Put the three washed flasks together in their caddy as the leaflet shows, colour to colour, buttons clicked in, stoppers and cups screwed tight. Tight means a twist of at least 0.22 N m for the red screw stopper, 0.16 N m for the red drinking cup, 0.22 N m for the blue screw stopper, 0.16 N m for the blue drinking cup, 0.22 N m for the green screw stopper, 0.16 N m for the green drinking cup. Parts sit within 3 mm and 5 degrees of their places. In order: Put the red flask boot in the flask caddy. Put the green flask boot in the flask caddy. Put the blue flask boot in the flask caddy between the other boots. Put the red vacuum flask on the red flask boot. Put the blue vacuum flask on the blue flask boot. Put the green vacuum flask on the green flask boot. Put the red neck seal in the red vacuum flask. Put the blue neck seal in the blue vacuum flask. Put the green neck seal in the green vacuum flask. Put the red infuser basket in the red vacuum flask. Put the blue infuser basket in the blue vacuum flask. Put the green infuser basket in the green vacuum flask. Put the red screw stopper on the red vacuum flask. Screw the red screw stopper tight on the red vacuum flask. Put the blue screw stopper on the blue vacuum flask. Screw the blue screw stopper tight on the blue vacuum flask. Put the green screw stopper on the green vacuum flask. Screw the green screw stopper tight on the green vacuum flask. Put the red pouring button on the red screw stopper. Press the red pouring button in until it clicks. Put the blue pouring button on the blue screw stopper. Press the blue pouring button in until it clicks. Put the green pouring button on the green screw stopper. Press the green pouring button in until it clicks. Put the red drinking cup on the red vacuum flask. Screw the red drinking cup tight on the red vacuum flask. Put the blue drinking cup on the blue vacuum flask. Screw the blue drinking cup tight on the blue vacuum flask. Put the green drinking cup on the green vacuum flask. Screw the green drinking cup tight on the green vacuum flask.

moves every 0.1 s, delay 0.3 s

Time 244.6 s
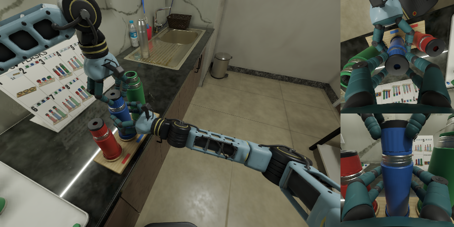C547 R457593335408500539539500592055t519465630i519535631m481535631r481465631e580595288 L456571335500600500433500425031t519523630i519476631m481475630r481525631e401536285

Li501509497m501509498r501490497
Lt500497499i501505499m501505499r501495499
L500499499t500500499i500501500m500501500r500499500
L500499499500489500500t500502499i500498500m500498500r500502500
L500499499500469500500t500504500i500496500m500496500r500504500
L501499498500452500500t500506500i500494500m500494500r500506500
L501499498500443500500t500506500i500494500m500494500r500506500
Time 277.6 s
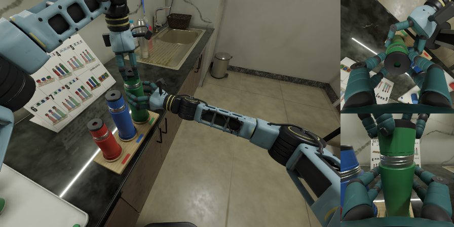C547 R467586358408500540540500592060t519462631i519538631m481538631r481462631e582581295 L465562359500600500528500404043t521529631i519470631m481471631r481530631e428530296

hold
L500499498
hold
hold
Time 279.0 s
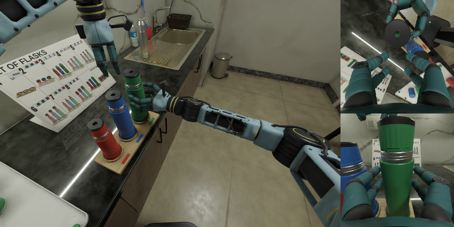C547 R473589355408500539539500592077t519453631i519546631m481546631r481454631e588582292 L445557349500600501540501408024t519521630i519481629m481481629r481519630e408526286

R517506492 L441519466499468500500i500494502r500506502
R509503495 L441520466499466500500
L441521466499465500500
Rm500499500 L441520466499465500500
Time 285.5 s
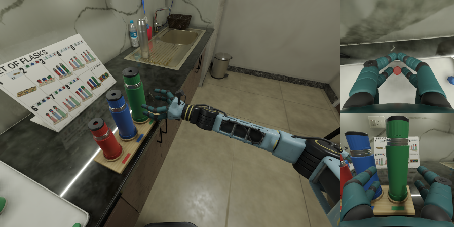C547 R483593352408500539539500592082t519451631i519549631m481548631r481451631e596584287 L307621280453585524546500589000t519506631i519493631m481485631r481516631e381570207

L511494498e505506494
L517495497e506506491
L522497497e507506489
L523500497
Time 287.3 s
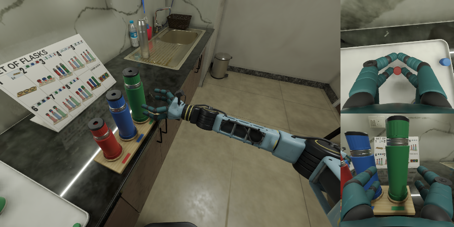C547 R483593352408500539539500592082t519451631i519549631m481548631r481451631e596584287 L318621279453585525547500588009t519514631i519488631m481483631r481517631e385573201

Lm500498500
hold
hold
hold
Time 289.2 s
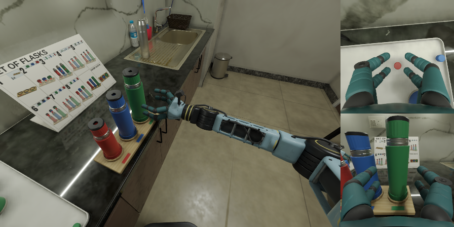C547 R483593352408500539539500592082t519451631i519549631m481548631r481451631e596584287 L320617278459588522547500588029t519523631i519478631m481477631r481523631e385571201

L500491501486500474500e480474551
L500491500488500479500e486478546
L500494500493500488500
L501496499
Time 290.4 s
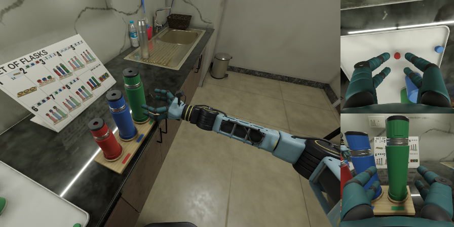C547 R483593352408500539539500592082t519451631i519549631m481548631r481451631e596584287 L321612277500600500547500588029t519523631i519478631m481477631r481523631e375561223

L504499497
hold
hold
Lt500502501i500498501m500498501r500502501
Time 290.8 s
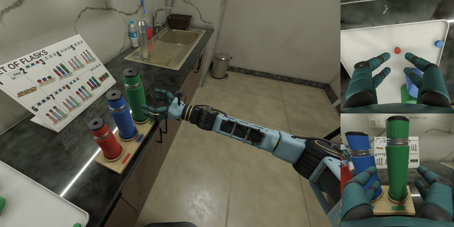C547 R483593352408500539539500592082t519451631i519549631m481548631r481451631e596584287 L324611276500600500547500588029t519523631i519478631m481477631r481523631e376562220

Lt500512503i500487503m500488503r500513503
Lt500526503i500472503m500472503r500528503
Lt500535500i500465500m500463500r500534501
Lt500532497i500466497m500466497r500533497
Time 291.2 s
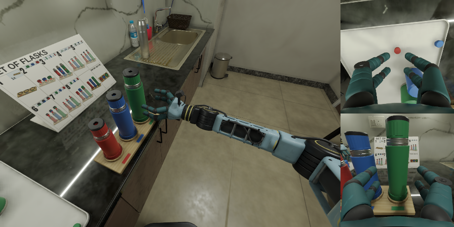C547 R483593352408500539539500592082t519451631i519549631m481548631r481451631e596584287 L324611276500600500547500588041t519529633i519472633m481472633r481528633e376562220

hold
hold
hold
hold
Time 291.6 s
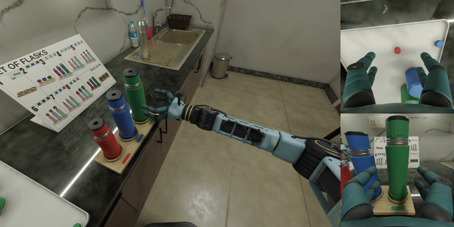C547 R483593352408500539539500592082t519451631i519549631m481548631r481451631e596584287 L324611276500600500547500588111t519564632i519437632m481436632r481562632e376562220

L502505498500497501500t500489500i500511500m500512500r500488500
L503512498500495501500m500512500
L505520497500494500500t500489500i500511500m500511500r500488500
L505524497t500490499i500510499m500510499r500489499
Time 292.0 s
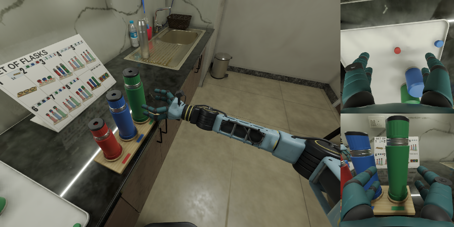C547 R483593352408500539539500592082t519451631i519549631m481548631r481451631e596584287 L324612276500600500546500589111t519564632i519436631m481436631r481563631e376562220

L505523497500497500500t500489499i500510499m500511499r500489497
L503517497t500489495i500511497m500511496r500489492
L502509498t500487487i500512490m500512489r500485486
L501503499501500500500t500484482i500515484m500517482r500484483
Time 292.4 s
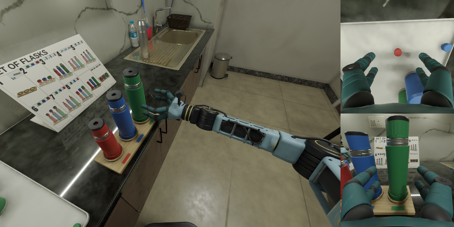C547 R483593352408500539539500592082t519451631i519549631m481548631r481451631e596584287 L325620275500600500541500591082t519548631i519450631m481450631r481548631e376563218

Lt500486485i500515483m500515484r500486486
Lt500490490i500512487m500512488r500490490
Lt500493494i500509491m500509492r500493494
Lt500498498i500507495m500503497r500498498
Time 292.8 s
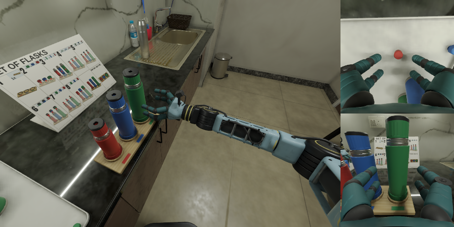C547 R483593352408500539539500592082t519451631i519549631m481548631r481451631e596584287 L325622275500600500540500592047t519530615i519466618m481468617r481530615e376563218

Lt500497498i500502497m500502497r500498498
Lt500500499i500499500m500499500r500501500
Lt500498499i500502500m500502499r500498499
Lt500499500i500502499m500501499
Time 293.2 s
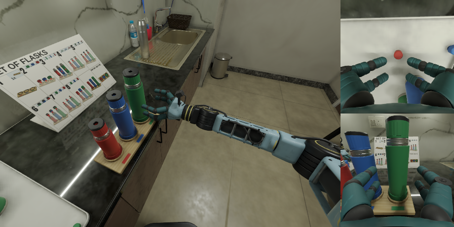C547 R483593352408500539539500592082t519451631i519549631m481548631r481451631e596584287 L325622275500600500540500592032t519523609i519475610m481475610r481524610e376563218

L501500499t500499500m500502499r500498499
L501506499i500501499e500503502
L501513500e500504503
L501516501
L501515500
L501509499
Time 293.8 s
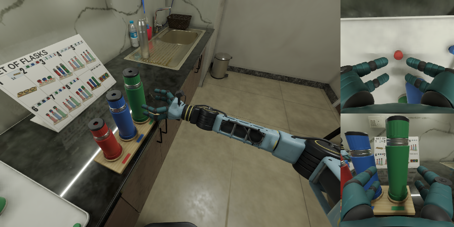C547 R483593352408500539539500592082t519451631i519549631m481548631r481451631e596584287 L325625275500600500540500592030t519523609i519477609m481477609r481523609e377564218

hold
L501500499
hold
hold
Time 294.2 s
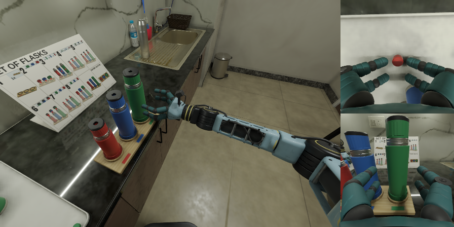C547 R483593352408500539539500592082t519451631i519549631m481548631r481451631e596584287 L325629276500600500540500592030t519523609i519477609m481477609r481523609e376564219

Lt500497500i500503500m500504500r500497500
Lt500495500i500505500m500505500r500495500
Lm500505500
Lt500495500i500505500m500505500r500495500
Lt500495500i500505500m500505500r500495500
Lt500495500i500505500m500505500r500495500
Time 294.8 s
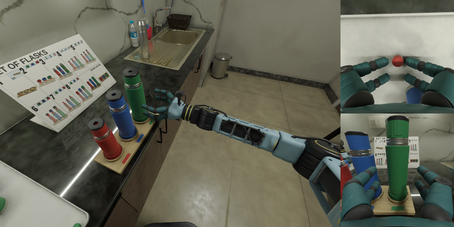C547 R483593352408500539539500592082t519451631i519549631m481548631r481451631e596584287 L325629276500600500540500592024t519520609i519480609m481480609r481520609e376564219

Lt500495500i500505500m500505500r500495500
Lt500501500i500499500m500505500r500495500
Lm500505500r500495500
Lm500505500r500495500
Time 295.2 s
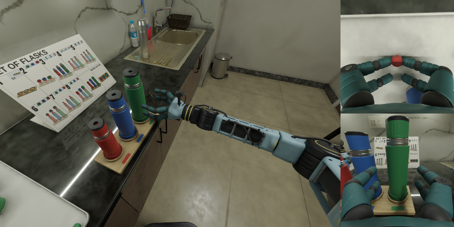C547 R483593352408500539539500592082t519451631i519549631m481548631r481451631e596584287 L325629276500600500540500592015t519515609i519484609m481485609r481515609e376564219

Lm500505500r500495500
Lm500505500r500495500
Lm500503500r500497500
L501496499t500497498i500504498m500502498r500499498
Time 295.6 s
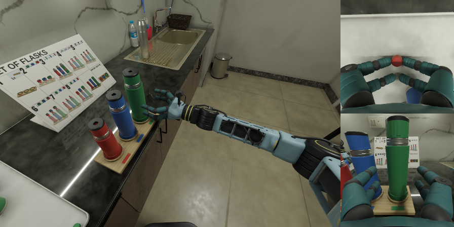C547 R483593352408500539539500592082t519451631i519549631m481548631r481451631e596584287 L325629276500600500540500592017t519516609i519483609m481491609r481509609e376564219

L501492499t500496498i500506497m500503497r500497497
L501489499
L501487499
L501486499
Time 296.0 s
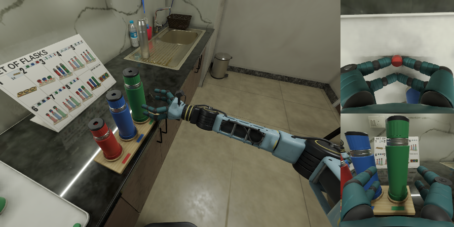C547 R483593352408500539539500592082t519451631i519549631m481548631r481451631e596584287 L325628276500600500540500592015t519515608i519484609m481494609r481507608e376564219

L501486499
L501489499
hold
hold
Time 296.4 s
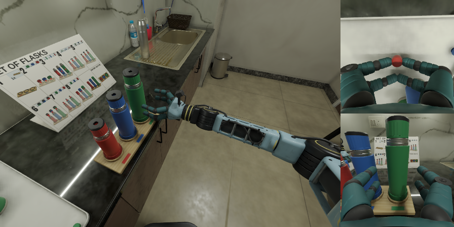C547 R483593352408500539539500592082t519451631i519549631m481548631r481451631e596584287 L325624276500600500540500592014t519515608i519484609m481494608r481506608e376564218

hold
L502489500
L505478502500501500500
L513464506e500500500
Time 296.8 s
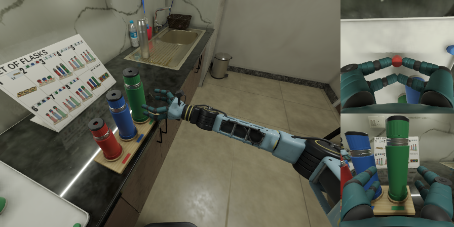C547 R483593352408500539539500592082t519451631i519549631m481548631r481451631e596584287 L325622276500600500540500592014t519515608i519484609m481494608r481506608e376563218

L524457511500503500500
L540456516500505500500
L555461519499507500500
L566467519499508499500
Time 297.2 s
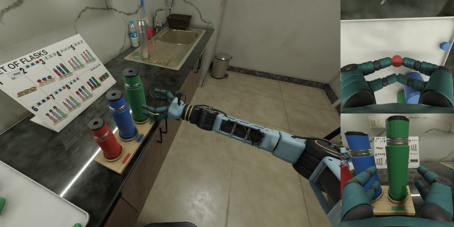C547 R483593352408500539539500592082t519451631i519549631m481548631r481451631e596584287 L328614277500600500541500591014t519515608i519484609m481494608r481506608e377563217

L571472517499509499500e500489494
L574476516500510498500e499485496
L575478515499511498500
R501499499 L575478516499511498500
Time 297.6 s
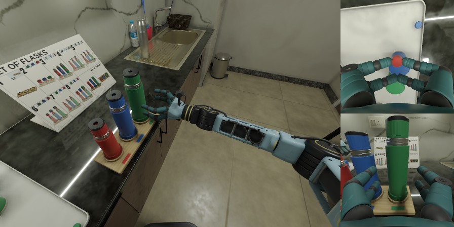C547 R483593352408500539539500592082t519451631i519549631m481548631r481451631e596584287 L350599285498600500550501587014t519515608i519484609m481494608r481506608e377562215

L575478517500512498500
L575479518500512498500
L575480517500512498500
L575480517499511498500
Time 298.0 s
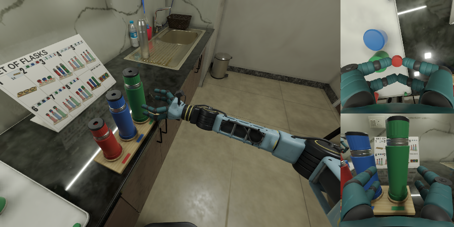C547 R483593352408500539539500592082t519451631i519549631m481548631r481451631e596584287 L373592290498600500560501580014t519515608i519484609m481494608r481506608e376558218

L576480517499511498500
L576480517500511498500
L576481517500511498500e507475557
L576482516500510498500
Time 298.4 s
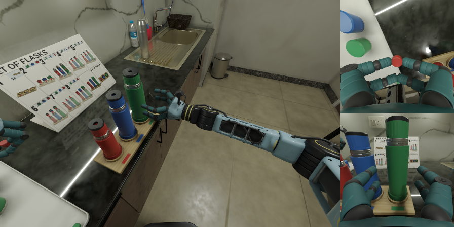C547 R483593352408500539539500592082t519451631i519549631m481548631r481451631e596584287 L403584298499600500572501570014t519515608i519484609m481494608r481506608e374552232

L575484516500509499500
L571488515500508499500
L564493513500506498500
L549498510
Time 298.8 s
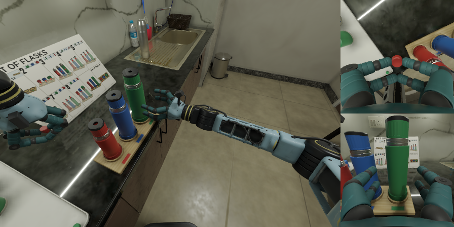C547 R483593352408500539539500592082t519451631i519549631m481548631r481451631e596584287 L426578303499600500579501561014t519515608i519484609m481494608r481506608e377543253

L533502506
L517503503
L507502500
hold
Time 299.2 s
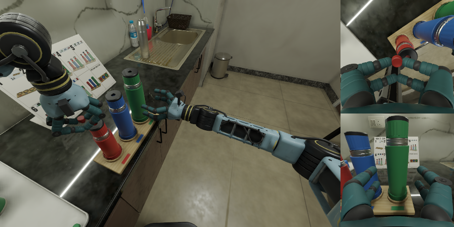C547 R483593351408500539539500592082t519451631i519549631m481548631r481451631e596584286 L446576308499600499583501556014t519515608i519484609m481494608r481506608e385537268

hold
hold
hold
hold
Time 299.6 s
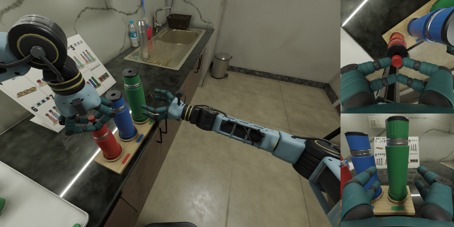C547 R483593351408500539539500592082t519451631i519549631m481548631r481451631e596584287 L449577309500600500583500556014t519515608i519484609m481494608r481506608e386537269

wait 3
L501503500
L500507500
L500508500
L500507499
L500505499501500501500
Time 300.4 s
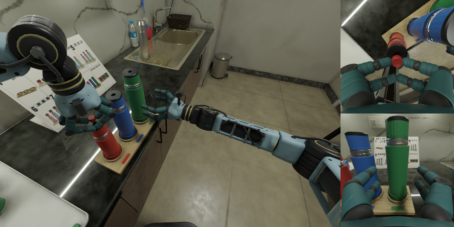C547 R483593351408500539539500592082t519451631i519549631m481548631r481451631e596584287 L449577309500600500583500556014t519515608i519484609m481494608r481506608e386537269

L500505499
hold
hold
hold
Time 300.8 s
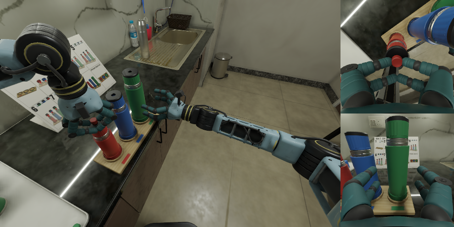C547 R483593351408500539539500592082t519451631i519549631m481548631r481451631e596584287 L449580309500600500583500556014t519515608i519484609m481494608r481506608e386538269

Li500503499m500502499r500498499
L501499499t500499500i500501500m500501500r500499500
Lt500501500i500499500m500499500r500501500
Lt500503500i500497500m500497500r500503500
Lt500506500i500495500m500495500r500505500
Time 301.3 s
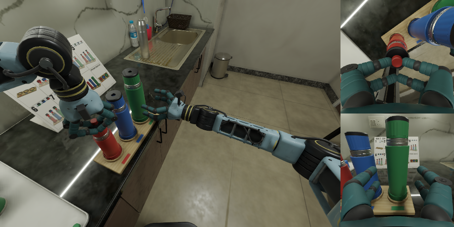C547 R483593351408500539539500592082t519451631i519549631m481548631r481451631e596584287 L449581309500600500583500556014t519515608i519484609m481494608r481506608e385538269

Lt500509500i500492500m500487500r500513500
L500499498t500505500
Lt500501500
L500498499m500495500
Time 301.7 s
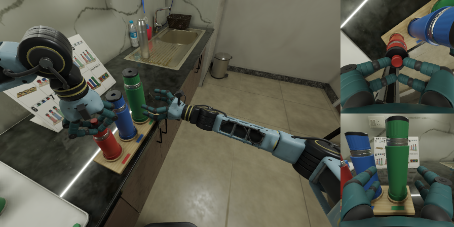C547 R483593351408500539539500592082t519451631i519549631m481548631r481451631e596584287 L449581309500600500583500556021t519519609i519481609m481490609r481510608e386538269

L501493499i500502500
L500487498i500504500e501493499
L493488494
L486493490
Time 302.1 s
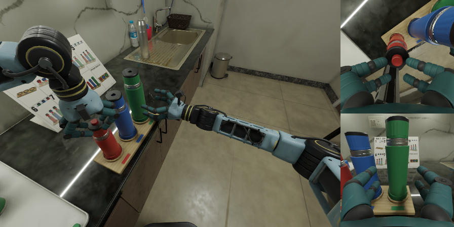C547 R483593351408500539539500592082t519451631i519549631m481548631r481451631e596584287 L449580309500600500583500556030t519522609i519475609m481480609r481520609e386538269

L487500490
L492503494
L498505498
L501505500
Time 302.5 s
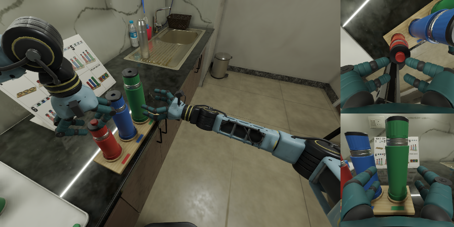C547 R483593351408500539539500592082t519451631i519549631m481548631r481451631e596584287 L446577307500600501583500556026t519521609i519479609m481479609r481521609e383538265

L502504500
L502504499
Lt500501502
hold
